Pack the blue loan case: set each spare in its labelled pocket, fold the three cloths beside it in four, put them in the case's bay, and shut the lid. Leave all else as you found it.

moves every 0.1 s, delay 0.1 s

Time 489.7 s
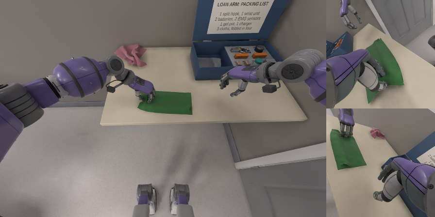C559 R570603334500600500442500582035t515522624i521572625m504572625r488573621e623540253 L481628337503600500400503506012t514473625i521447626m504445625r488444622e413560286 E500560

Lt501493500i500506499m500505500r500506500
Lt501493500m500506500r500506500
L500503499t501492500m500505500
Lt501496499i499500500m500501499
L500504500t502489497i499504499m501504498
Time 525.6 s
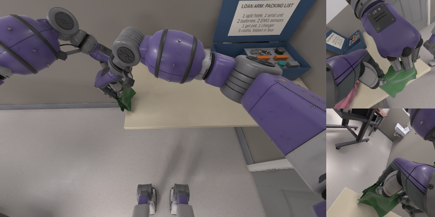C559 R451595320501600506400501501001t514535624i520553626m504549626r487547622e546554302 L451595341500600500400500501000t514466625i519451625m504451624r487453621e397545279 E500560

R476500500e478497500 L476502500
R482501500e485494501 L482503500
R489503500e491493501 L490505500
R495507500e497494501 L495509500
R499518500e501496501 L499520500
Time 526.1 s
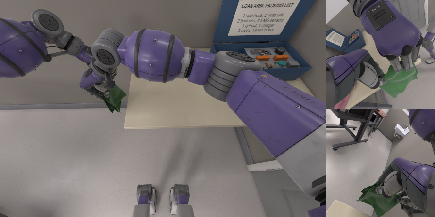C559 R443597320500600507400500501001t514535624i520553626m504549626r487547622e539551302 L443597341500600500400500501000t514466625i519451625m504451624r487453621e395545276 E500560

R501531500e501504499 L500532500
R502537501e500513496 L501537500
R502537500e500518493 L502536500
R508531500e505520492 L508531500
R515524500 L516524500
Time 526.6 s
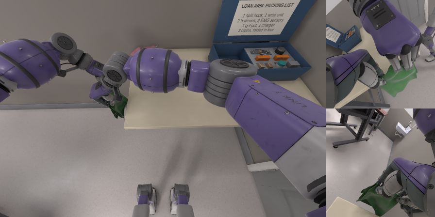C559 R444614320500600507400500501001t514535624i520553626m504549626r487547622e539557300 L444615341500600499400500501000t514466625i519451625m504451624r487453621e398552277 E500560

R525517500 L525516500
R531510500 L530510500e510504508
R532506500 L532505500
R531503500 L531502500
R530501500t503518494 L530502500
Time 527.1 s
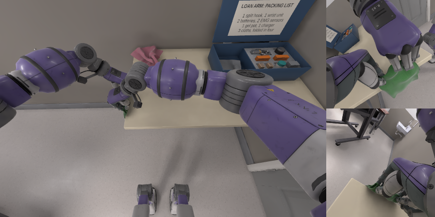C559 R459619320500600507400500501001t514535624i520553626m504549626r487547622e554561299 L459620341499600500400499501000t514466625i519451625m504451624r487453621e404555281 E500560

R530500500 L530501500
R531500500 L531500500
R530501500 L530500501
R531501500e528496495 L531501500
R531501500e528494494 L531501500
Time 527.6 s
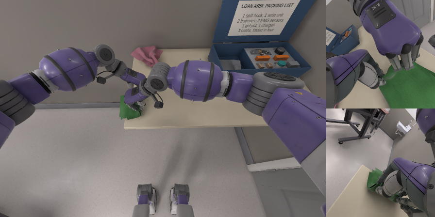C559 R476619320500600507400500501001t514535624i520553626m504549626r487547622e569560296 L476620341499600499400499501000t514466625i519451625m504451624r487453621e411558286 E500560

R531500500 L531500500
R531500500 L532500500e517500511
R532501500 L532501500
R532501500 L532500501
R533500500 L532500501
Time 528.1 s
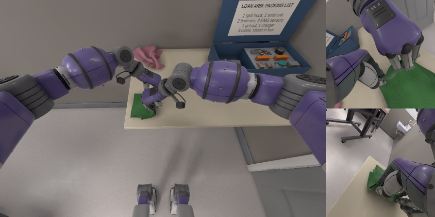C559 R493620320500600507400500501001t514535624i520553626m504549626r487547622e584558291 L493621341499600499400499501000t514466625i519451625m504451624r487453621e421559291 E500560

R533500500 L533500500
R533500500 L533500500
R534501500 L534500500
R533501500e522491486 L532500500e524499508
R529500500e519491488 L529500500e522498507
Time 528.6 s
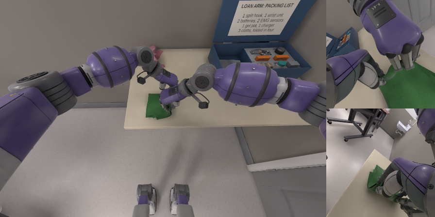C559 R510620320500600507400500501001t514535624i520553626m504549626r487547622e597555284 L510621342499600499400499501000t514466625i519451625m504451624r487453621e434560296 E500560

R524499500e515493489 L524500501e519499505
R517500500e510497492 L517501500
R509500500e505498496 L509500500
R503501500 L503500500
hold
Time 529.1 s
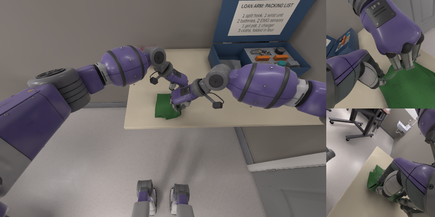C559 R518620320500600507400500501001t514535624i520553626m504549626r487547622e602553280 L518621342499600500400499501000t514466625i519451625m504451624r487453621e440560297 E500560

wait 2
B500497500
B500491500
B500484500
B500478500
B500473501
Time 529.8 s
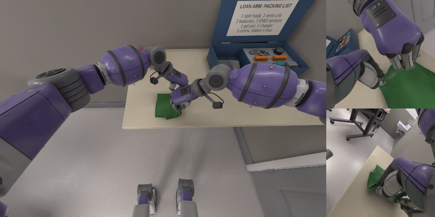C559 R518620320500600507400500501001t514535624i520553626m504549626r487547622e603553280 L518621342500600500400500501000t514466625i519451625m504451624r487453621e442560297 E500560

B500470501
B500467501
B500464500
B500464500
B500466501
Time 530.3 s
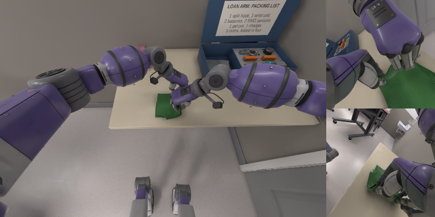C559 R518620320500600507400500501001t514535624i520553626m504549626r487547622e604553280 L518621342499600500400499501000t514466625i519451625m504451624r487453621e442560297 E500560

B500468501
B500471501
B499475500
B499481500
B500486500
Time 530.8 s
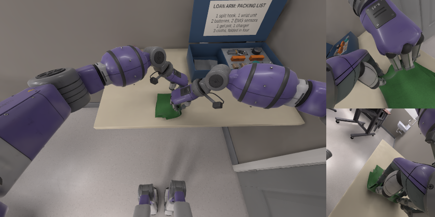C559 R518620320500600507400500501001t514535624i520553626m504549626r487547622e602553280 L518621342499600500400499501000t514466625i519451625m504451624r487453621e441559297 E500560

B500493500
hold
hold
hold
hold
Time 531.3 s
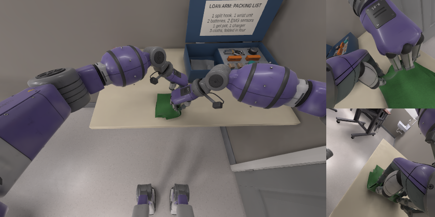C559 R518620321500600507400500501001t514535624i520553626m504549626r487547622e602553281 L518621342499600500400499501000t514466625i519451625m504451624r487453621e440559298 E500560

hold
R502502500 L502501500
R504503500 L504503500
R507505500 L507504500
R509507500 L508505500
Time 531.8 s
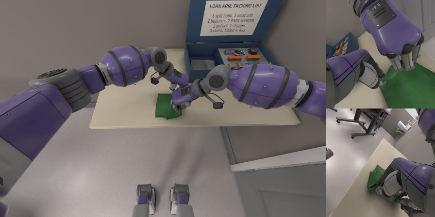C559 R519621321500600507400500501001t514535624i520553626m504549626r487547622e602553280 L519622342499600500400499501000t514466625i519451625m504451624r487453621e442560298 E500560

R509508500 L509506500
R508507500 L509506500
R507505500500501500500 L507505500
R506504500 L506504500
hold
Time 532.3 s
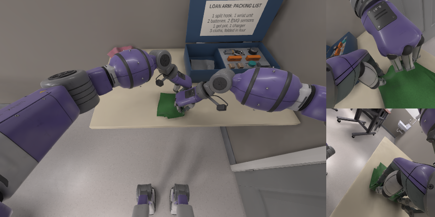C559 R524624321500600507400500501001t514535624i520553626m504549626r487547622e604554277 L524624342499600500400499501000t514466625i519451625m504451624r487453621e446561297 E500560

R501501500
hold
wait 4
R499501499
hold
hold
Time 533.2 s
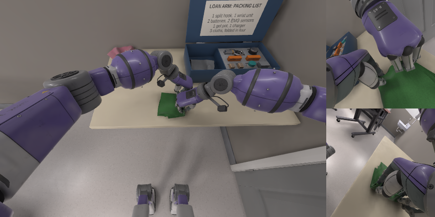C559 R524625320500600507400500501001t514535624i520553626m503549626r487547622e604554277 L524625342499600500400499501000t514466625i519451625m504451624r487453621e447561298 E500560

hold
Rt503515495i500490496m501496497r500502500 Lt502483494i501509496m501501499r500498501
R501500500t502503498i501503499m500508499r499511501 L500500500t501495498i502495501m500491501r499488502
Rt501489500i501515500m500519500r499521501 Lt501510500i501483502m500479502r499478501
Rt501483501i500518500m500520500r500523501 Lt500516500i500476500m500482501r500477500
Rt500482501i500517499m501514499r501514499 Lt500517501i499479499m500483500
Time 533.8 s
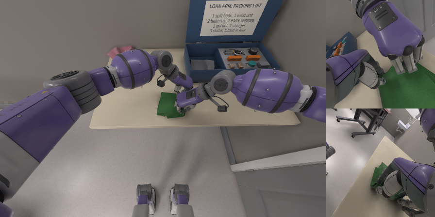C559 R524625320500600507400500501014t515532623i521561626m504561626r486562623e604554277 L524625342499600500400499501014t515468624i521441627m504438626r486437623e447561297 E500560

Rt500491500i500510499m500510499r501508499 Lt500509500i500488499r501492499
Ri500505500r501504499 Lt500503500i500496500m500495500
hold
hold
Rt500501500
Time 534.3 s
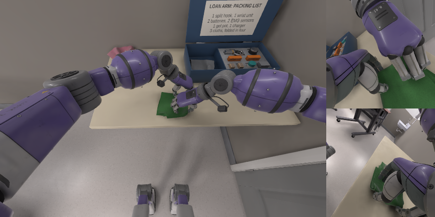C559 R524625320500600507400500502041t515519624i521575625m504575625r488574622e604554277 L524625342499600500400499501041t515481624i521425626m504425625r488425622e447561297 E500560

L501500500
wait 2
R501499500 L501499500
hold
L501499500
L501500500
